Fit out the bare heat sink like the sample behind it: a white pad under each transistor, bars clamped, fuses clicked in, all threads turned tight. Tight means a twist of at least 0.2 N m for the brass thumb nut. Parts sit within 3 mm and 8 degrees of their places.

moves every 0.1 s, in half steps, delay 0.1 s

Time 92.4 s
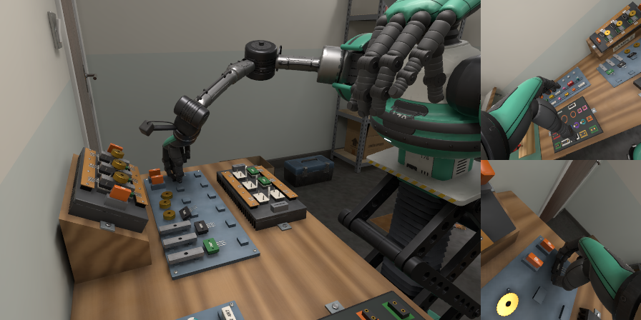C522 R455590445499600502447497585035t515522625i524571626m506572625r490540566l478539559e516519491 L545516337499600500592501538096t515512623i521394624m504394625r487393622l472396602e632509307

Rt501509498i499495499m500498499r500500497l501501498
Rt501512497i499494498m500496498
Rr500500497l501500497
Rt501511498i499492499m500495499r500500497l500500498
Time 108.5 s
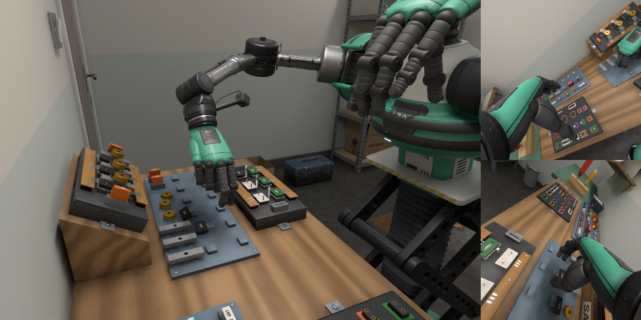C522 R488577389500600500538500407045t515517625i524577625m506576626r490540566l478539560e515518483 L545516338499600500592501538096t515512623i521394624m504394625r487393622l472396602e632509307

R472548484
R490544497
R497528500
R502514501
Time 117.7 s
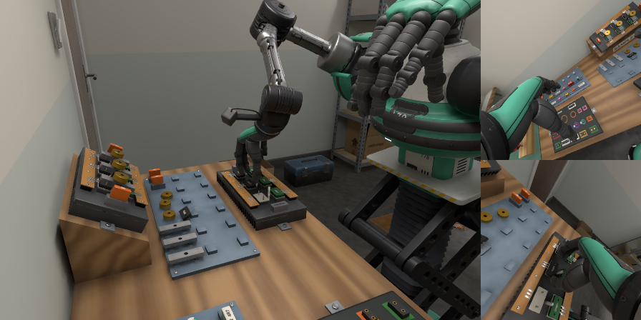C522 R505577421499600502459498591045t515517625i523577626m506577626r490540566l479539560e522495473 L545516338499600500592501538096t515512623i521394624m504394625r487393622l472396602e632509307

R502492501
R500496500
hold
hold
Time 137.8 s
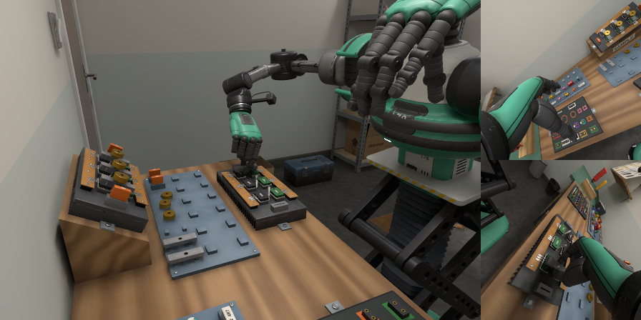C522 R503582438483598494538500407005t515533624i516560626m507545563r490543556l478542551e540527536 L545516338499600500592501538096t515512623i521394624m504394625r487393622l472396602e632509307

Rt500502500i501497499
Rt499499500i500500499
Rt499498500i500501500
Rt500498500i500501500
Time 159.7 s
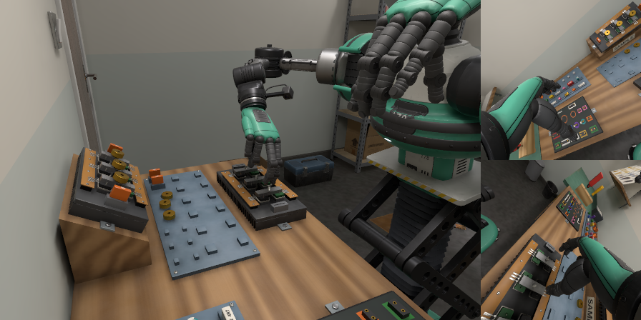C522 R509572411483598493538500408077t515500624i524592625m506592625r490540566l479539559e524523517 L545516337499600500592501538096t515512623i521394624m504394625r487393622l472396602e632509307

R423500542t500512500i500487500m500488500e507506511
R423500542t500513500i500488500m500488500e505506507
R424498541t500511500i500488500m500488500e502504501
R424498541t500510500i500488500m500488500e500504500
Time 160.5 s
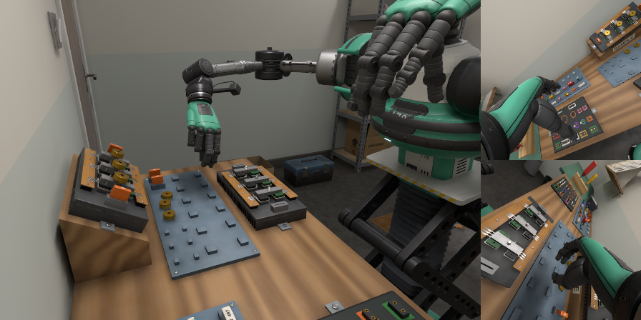C522 R476572428483598493539500408025t515526624i524566625m506566625r490540566l479539559e525525518 L545516337499600500592501538096t515512623i521394624m504394625r487393622l472396602e632509308

R422500539t500503500i500498500m500499500r500500501l500500501e487502476
R422500539t500504500i500499500m500499500r500501500l501500500e485502471
R422498539499500502500t500507499i500498500m500497500r500500498l500500498e484500466
R423502542t500499500i500501500m500501500r500500501l501500500
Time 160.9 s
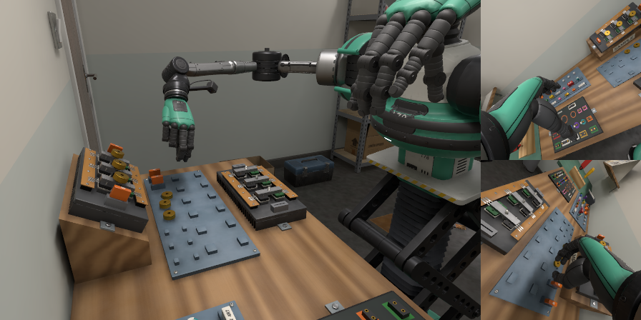C522 R460572436482598492538500407021t515529624i524564625m506565625r490541566l479539559e522526514 L545516338499600500592501538096t515512623i521394624m504394625r487393622l472396602e632509308

R422502539t500503500i500498500m500499500r500499500
R435518531t500497501i500502501m500502501r500500501l500500501
R452536517500502503500i500501500
R472544505
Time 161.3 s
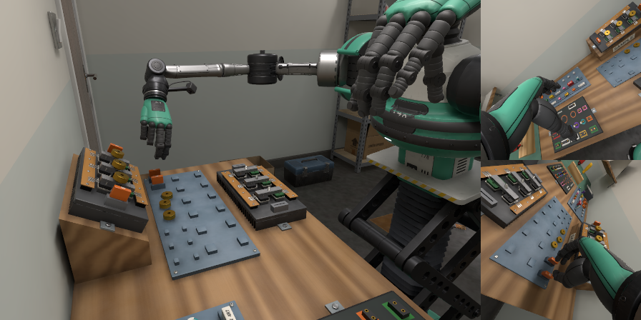C522 R446575443482598491538499408019t515530624i524564626m506564625r490540566l479539559e518527503 L545516338499600500592501538096t515512623i521394624m504394625r487393622l472396602e632509308

R487534502t500499500
R496518499
hold
hold
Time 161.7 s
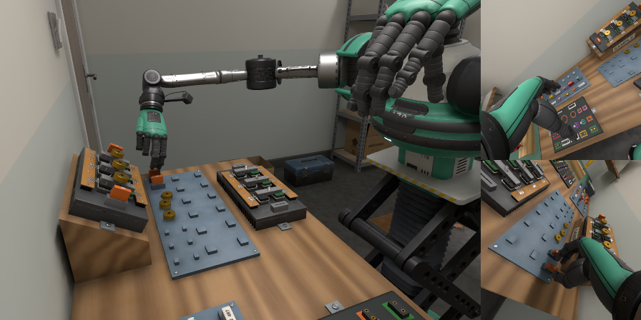C522 R443581444482598492538499407021t515529624i524565625m506565626r490540566l479539559e517530498 L545516338499600500592501538096t515512623i521394624m504394625r487393622l472396602e632509308

hold
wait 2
R499508502
R499516502
R497520500
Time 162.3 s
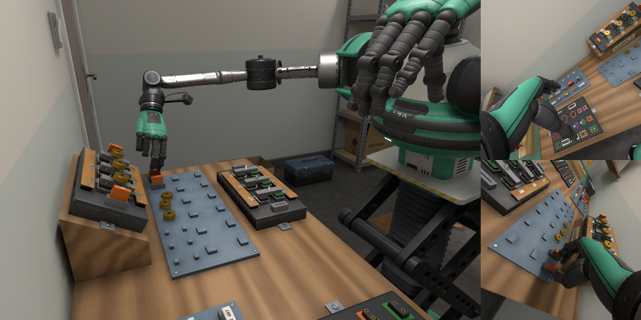C522 R443582444481598492538499407021t515529624i524565625m506565626r490540566l479539559e517530498 L545516338499600500592501538096t515512623i521394624m504394625r487393622l472396602e632509308

R496520499
R498516499
R500510500t500503500i500498500m500496499
Rt500505500i500496500m500494499
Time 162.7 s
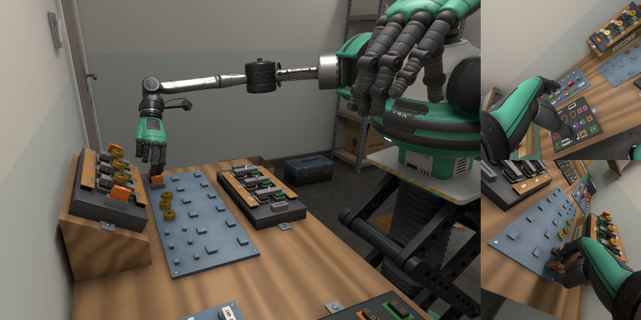C522 R443586443481598492538499407021t515529624i524565625m506565626r490540566l479539559e517532496 L545516337499600500592501538096t515512623i521394624m504394625r487393622l472396602e632509308

Rm500494500
Rt500504500i500496500m500496500
R500500500t500504500i500496500m500495500
Rt500504500i500496500m500495500
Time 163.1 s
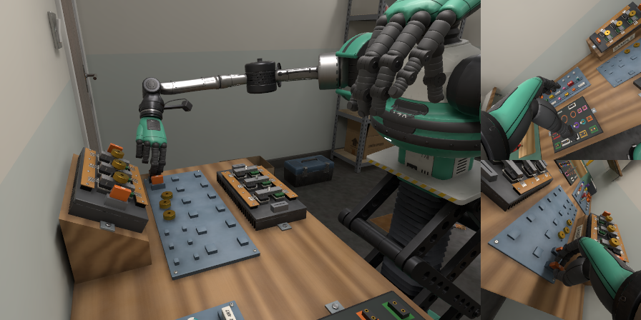C522 R443587443481598492538499407010t515534624i524560625m506558625r490540566l479539559e517532496 L545516338499600500592501538096t515512623i521394624m504394625r487393622l472396602e632509308

Rt500504500i500496500m500495500
Rt500499500i500495500m500501500
Rt500504499i500499500m500497499
Rt501513496i499496498m500494497r500500498l500500499
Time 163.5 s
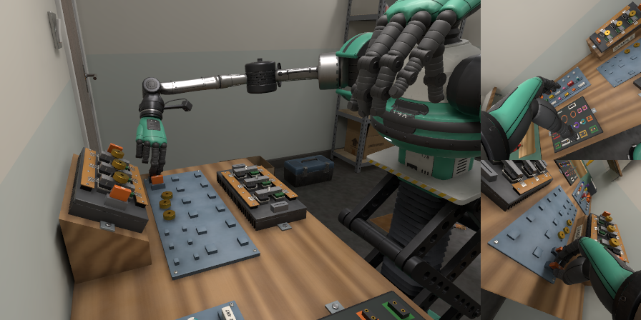C522 R443586443481598492538499407007t515534625i524556626m506556626r490540566l479539559e517532496 L545516337499600500592501538096t515512623i521394624m504394625r487393622l472396602e632509308

Rt502521492i498493496m499490495r500500497l501500497
Rt502522491i498491496m499489494
Ri498490496m499488494r500500497l501501497
Rt502520492r500500497
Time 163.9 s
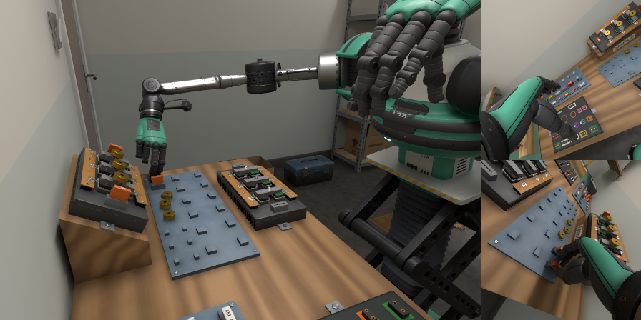C522 R442587443481598492538499407004t516537624i524557625m507556625r490540562l479539556e517532496 L545516337499600500592501538096t515512623i521394624m504394625r487393622l472396602e632509308

Rl500500498
Rr500500497l500500498
hold
R500496500r500501497l500501498
R502480501
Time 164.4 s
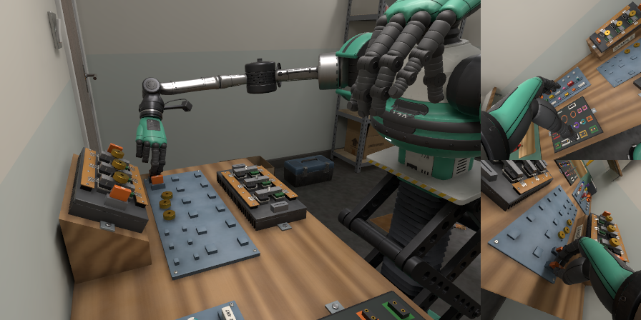C522 R442587443481598492538499407004t516537624i524556625m507555625r490540559l479540554e517532496 L545516337499600500592501538096t515512623i521394624m504394625r487393622l472396602e632509308

R506462502
R522438505r500501499l500501499e506470542
R542426509e516466568
R573446512500498500500e532476592
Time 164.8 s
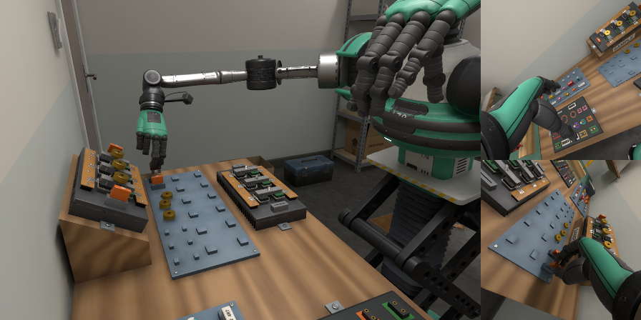C522 R444579444481598492538500407004t516537624i524556625m507555625r490541557l478541552e517529500 L545516337499600500592501538096t515512623i521394624m504394625r487393622l472396602e632509308

R599478513500496500500r499501499l500501499
R615496513498496499500
R622500514500496497500
R622500511500496497500
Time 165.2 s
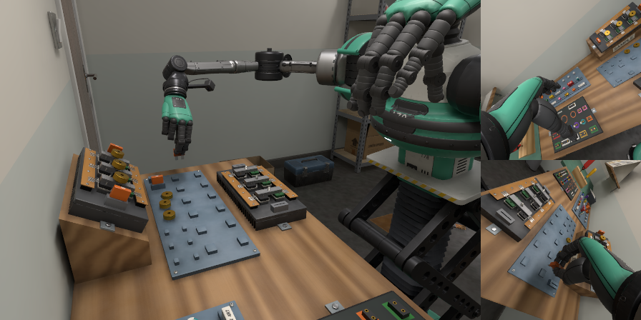C522 R462572447480598492539500408004t516537624i524556625m507555625r490542556l478542551e526526521 L545516338499600500592501538096t515512623i521394624m504394625r487393622l472396602e632509308

R619500511500496497500
R612500510498496499500
R600502511498496499500
R579510509
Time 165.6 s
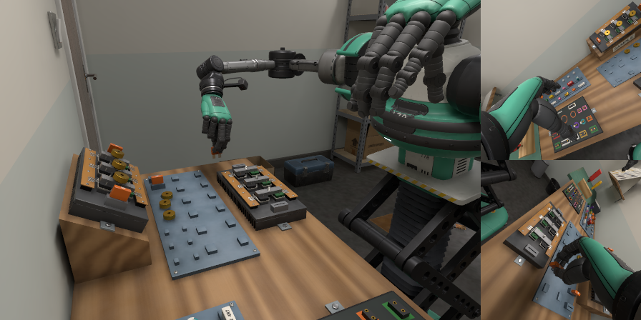C522 R486572449480598491541500409004t516537624i524556625m507555625r490542556l478542551e539526536 L545516337499600500592501538096t515512623i521394624m504394625r487393622l472396602e632509308

R553520505500498497500
R527524502
R510522501
R502512501
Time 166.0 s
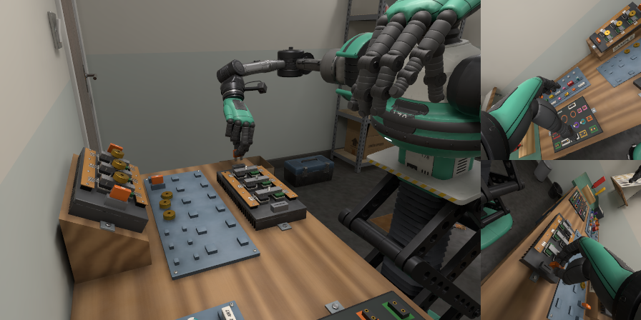C522 R499576451481598491543500410004t516537624i524556625m507555625r490542556l478542551e546526541 L545516338499600500592501538096t515512623i521394624m504394625r487393622l472396602e632509308

hold
hold
hold
hold
hold
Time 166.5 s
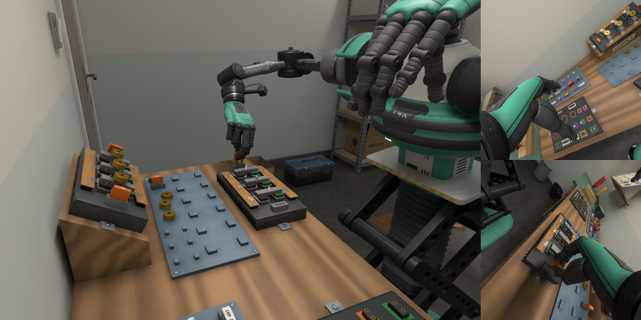C522 R499577451482598491543500410004t516537624i524556625m507555625r490542556l478542551e546526541 L545516338499600500592501538096t515512623i521394624m504394625r487393622l472396602e632509308

hold
R500502497500498500500
R498506496500496500500
R498506496
R498506499
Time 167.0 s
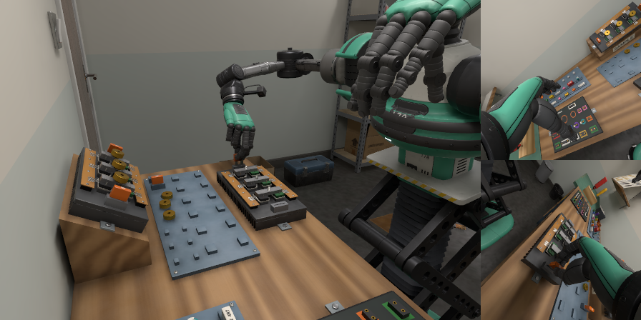C522 R499578450482598491544500410004t516537624i524556625m507555625r490542556l478542551e545527541 L545516338499600500592501538096t515512623i521394624m504394625r487393622l472396602e632509308

R500508500
R502510501
R502514501
R500518500
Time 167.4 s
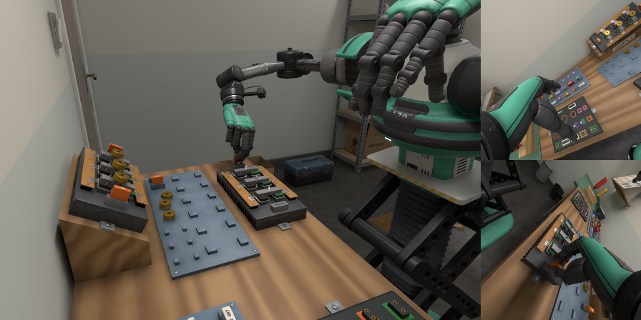C522 R499579450481598490544499410003t515537624i524556625m507555625r490542556l478542551e545527541 L545516338499600500592501538096t515512623i521394624m504394625r487393622l472396602e632509308

hold
R500520503
hold
hold
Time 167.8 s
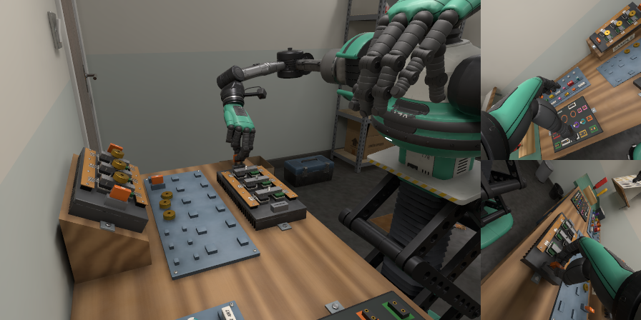C522 R499579450481598490544499410003t515537624i524556625m507555625r490542556l478542551e545527541 L546516338499600500592501538096t515512623i521394624m504394625r487393622l472396602e632509308

hold
R500508503
R500500506
R502494504
